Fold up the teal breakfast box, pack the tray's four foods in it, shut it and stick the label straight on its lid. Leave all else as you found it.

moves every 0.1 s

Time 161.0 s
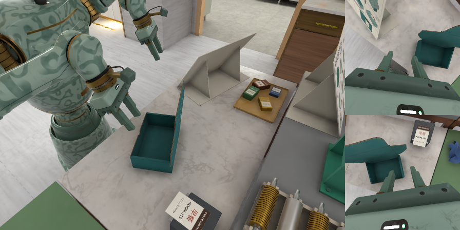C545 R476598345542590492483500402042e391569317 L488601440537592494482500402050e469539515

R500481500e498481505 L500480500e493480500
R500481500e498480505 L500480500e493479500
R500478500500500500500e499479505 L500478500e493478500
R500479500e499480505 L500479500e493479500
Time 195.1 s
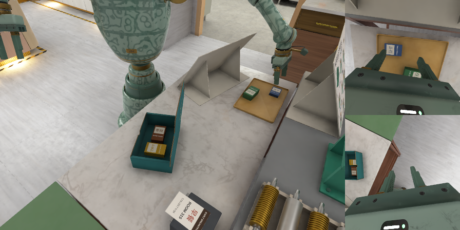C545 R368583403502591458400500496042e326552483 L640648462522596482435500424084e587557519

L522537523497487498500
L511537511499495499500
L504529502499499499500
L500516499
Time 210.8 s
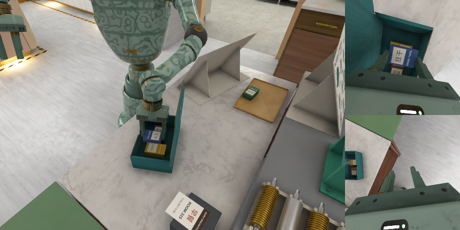C545 R368583403502591458400500496042e326552483 L482652373496597476402500518070e525585445

L500531501
L500526501
L500519500
L500513501
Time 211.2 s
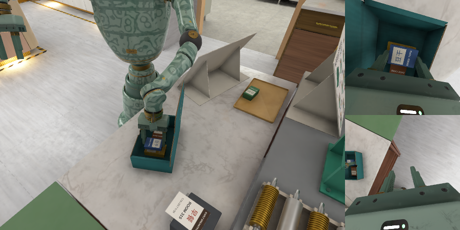C545 R368583403502591458400500496042e326552483 L482663373495597476402500518070e520590447

L500510501
L500506501
L500502500500500500510
hold
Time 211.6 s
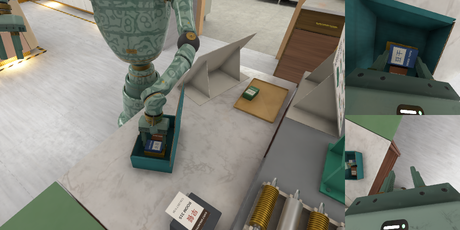C545 R368583403502591458400500496042e326552483 L482667373496597476402500518080e519591447

hold
L500499501
hold
hold
L501485502
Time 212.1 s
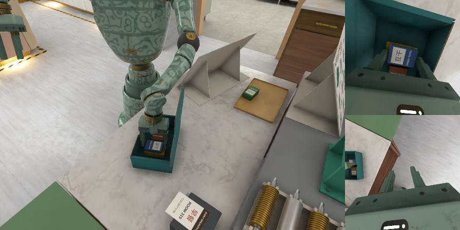C545 R368583403502591458400500496042e326552483 L482666374496597476402500518080e519591447

L501469504e519485497
L501453506e525477496
L501443508
L502438511
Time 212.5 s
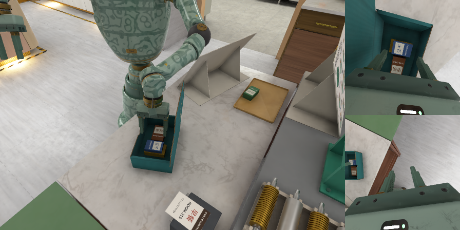C545 R368583403502591458400500496042e326552483 L483645376495597476402500518080e529583446

L505437517500498500500
L510446530501490500500
L514455543501482501497
L518468553501477502500
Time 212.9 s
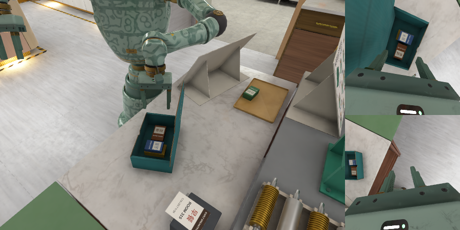C545 R368583403502591458400500496042e326552483 L487624391499597475400499500077e543573448

L521477558502474502500
L527483559502472502500
L533486556502471502497
L540491548502469502500
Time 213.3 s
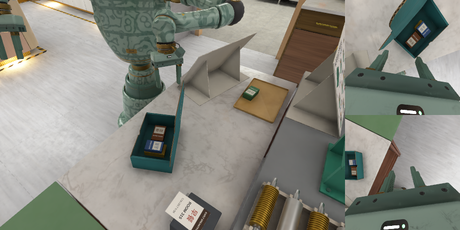C545 R368583403502591458400500496042e326552483 L500617415505597477409495460074e560565458

L547496538503467502500
L551500527503465503500
L554504519502463503497
L559508512502463502500
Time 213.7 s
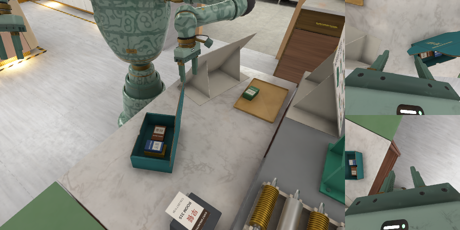C545 R368583403502591458400500496042e326552483 L522618425511598485441494419071e574561473

L563510507502464502500
L564512505502464502500
L563512506501463502497
L561512508501464502500
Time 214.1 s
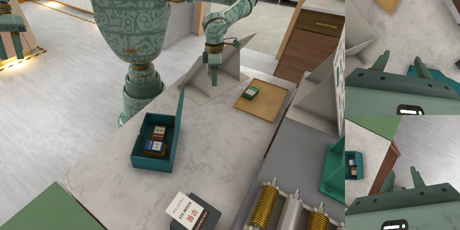C545 R368583403502591458400500496042e326552483 L549623427513599494492495400068e582561488

L558512512501465502500
L556513516501468502500
L555514521501473502500
L555514527500478501500
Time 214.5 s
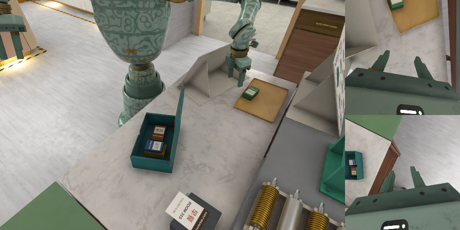C545 R368583403502591458400500496042e326552483 L573629434510599501536498407068e585560500

L554515533500481501497
L551515538501483501496
L548515542501483501500e503497533
L545518543500482501500e501498532
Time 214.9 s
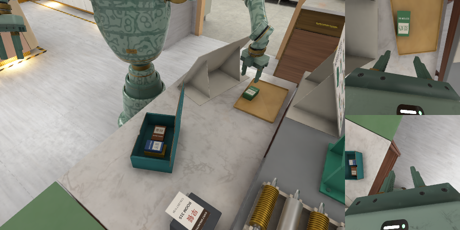C545 R368584403502591458400500496042e326552483 L595636450507600505560499420064e587558514

L542523542500482501500e500499525
L534534533501487500500
L523543522501493500500
L512541511
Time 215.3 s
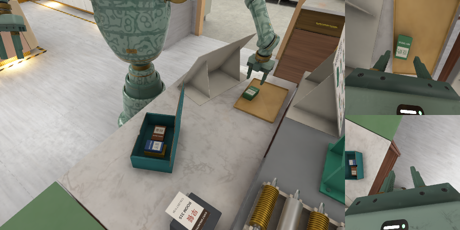C545 R368583403502591458400500496042e326552483 L608652463505600507572501431064e587558519

L503531503
L500516500
hold
hold
hold
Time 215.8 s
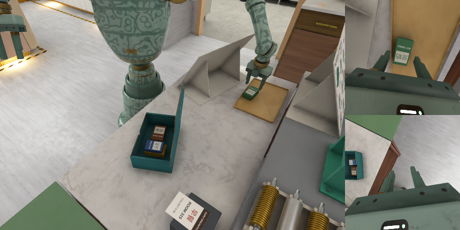C545 R368583403502591458400500496042e326552483 L608658463506600507572501430064e587560515

hold
L500510498
L500520496500500500497
L500524497
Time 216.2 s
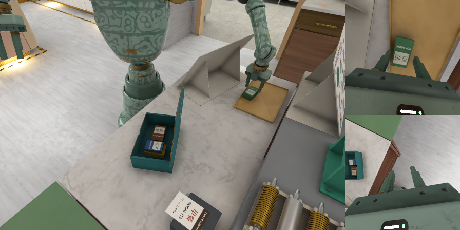C545 R368583403502591458400500496042e326552483 L608664462506600507572501430061e587561511

L500523499499501499497
L500517500
L500510501500500500497
hold
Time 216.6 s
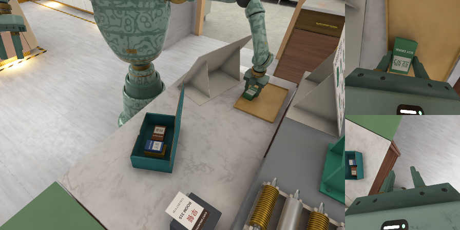C545 R368583403502591458400500496042e326552483 L608670462506600507572500430054e586563506

L500501500
hold
L500499501500500500497
L500499501500500500496
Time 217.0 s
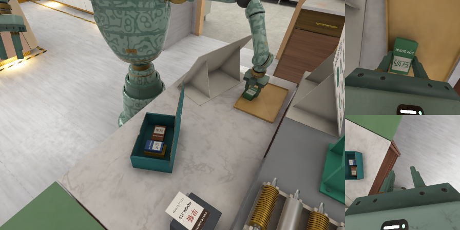C545 R368583403502591458400500496042e326552483 L608670462506600507572500430050e586564505

hold
L500500500500500500497
hold
hold
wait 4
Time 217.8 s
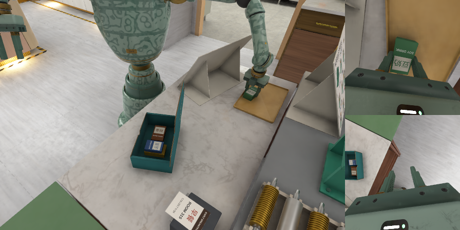C545 R368583403502591458400500496042e326552483 L608670462506600507572500430049e586564505

L500486500
L499471500
L498455497
L496448493500502500500e503492526
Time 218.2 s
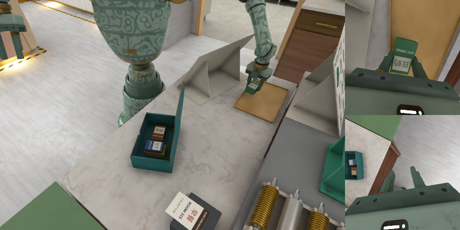C545 R368583403502591458400500496042e326552483 L608656461506600506571500430049e587560512

L495456488500512500500
L494472484500523500500
L494483482500531500500
L494488482500534501500
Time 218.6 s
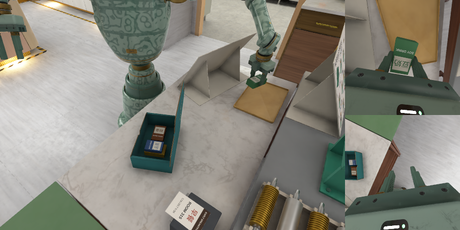C545 R368583403502591458400500496042e326552483 L605645454508600503542500409049e587559517

L494490481500535501500
L493492480501536500500
L492494478500536500500
L491495477500535500500
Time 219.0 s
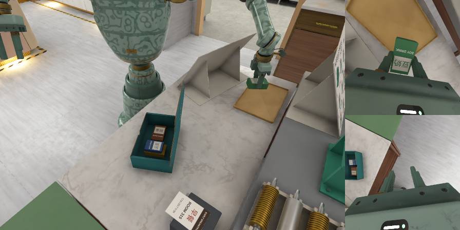C545 R368583403502591458400500496042e326552483 L603642446509600500497500400049e587559512

L489494478500535500500
L487493479500535500500
L485493481500536500500
L483493483500536500500
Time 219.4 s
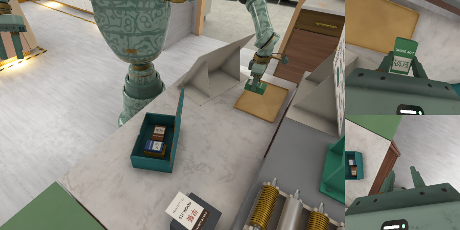C545 R368583403502591458400500496042e326552483 L596639436507600495441500419049e587560507

L479492484500535500500
L475490485500534500500
L464487485500529500500
L451483484500523501500
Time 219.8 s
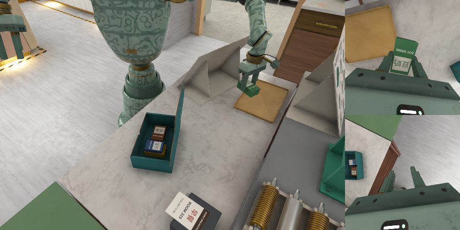C545 R368583403502591458400500496042e326552483 L583635430504600492411500455049e586560504

L443480487500518501500
L440480491500515500500
L439480495500514500500
L438480497500513500500e495496478
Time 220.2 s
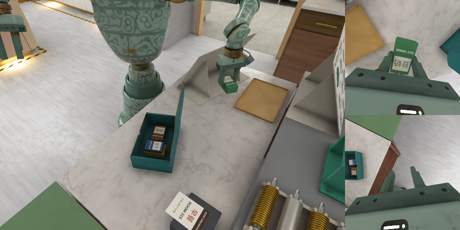C545 R368583403502591458400500496042e326552483 L561628426503600491403500474049e585560498

L438480498500512501500e493493475
L438480498500512501500e490493471
L438481498500513500500e487495467
L438480497500513500500
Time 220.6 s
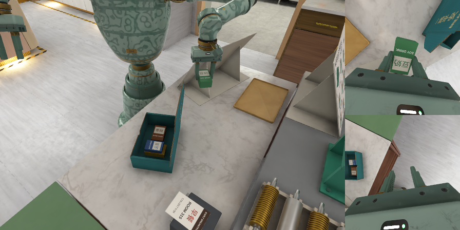C545 R368583403502591458400500496042e326552483 L531618425501600491400501495049e580558485

L437482496501514501500
L437485493500514501500
L439493485500512500500
L442500477500510500500
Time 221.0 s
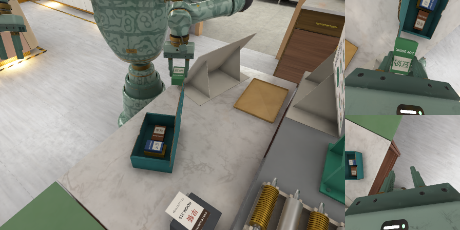C545 R368583403502591458400500496042e326552483 L504614421500600492401501514049e568555466

L451513467
L463525460
L474536457
L482543459499500501500
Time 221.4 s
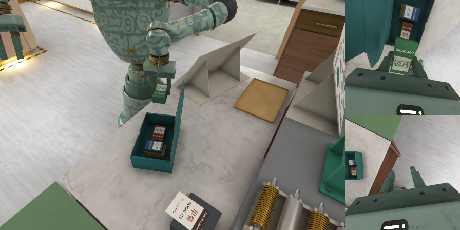C545 R368583403502591458400500496042e326552483 L489626404499600492402500517049e550560451

L488548465
L493549472
L497542480499500500500
L500530488
